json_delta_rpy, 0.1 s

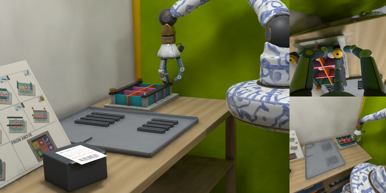R 541 -175 884, 0 0 -100, -74 67 0, 36, tips 0 -26 146, 22 13 146, -22 13 147. Base. Camera -255 1605 1286, 44 -87 -24, -89 -45 -4

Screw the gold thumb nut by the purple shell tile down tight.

{"arm": {"grip": 0.23, "thumb": {"thumb_x": 0.0, "thumb_y": 2.1, "thumb_z": 0.0}, "index": {"index_x": -1.3, "index_y": -1.4, "index_z": 0.1}, "middle": {"middle_x": 2.5, "middle_y": -0.6, "middle_z": 0.1}}}
